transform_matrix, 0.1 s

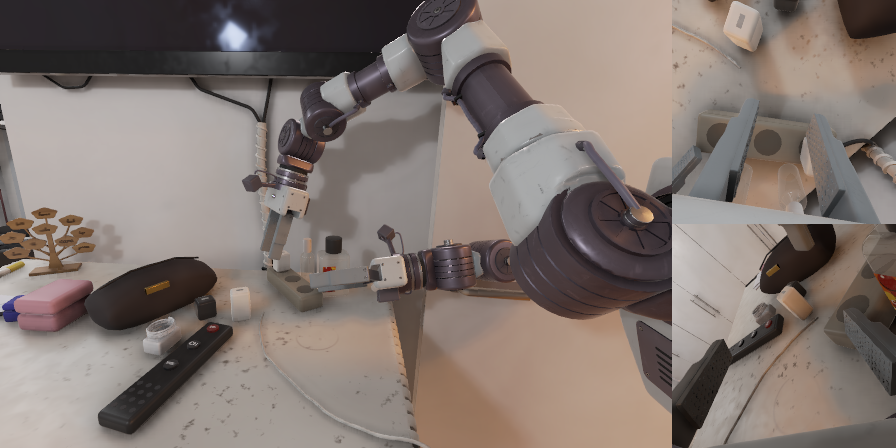R 308 472 73, -7 99 -16, 87 -1 -49, 103. L 388 584 91, -18 25 -95, 85 53 -2, 43. Camera -218 417 320, 96 6 -26, 7 -100 2
right matrix: 0.482 0.873 -0.073 0.308 0.171 -0.012 0.985 0.472 0.859 -0.488 -0.155 0.073; gripper: 0.103
left matrix: -0.502 0.847 -0.178 0.388 0.808 0.532 0.255 0.584 0.310 -0.016 -0.951 0.091; gripper: 0.043

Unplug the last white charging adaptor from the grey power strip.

right matrix: 0.499 0.863 -0.074 0.309 0.195 -0.028 0.980 0.472 0.844 -0.504 -0.183 0.064; gripper: 0.104
left matrix: -0.557 0.813 -0.171 0.435 0.779 0.583 0.233 0.580 0.289 -0.003 -0.957 0.102
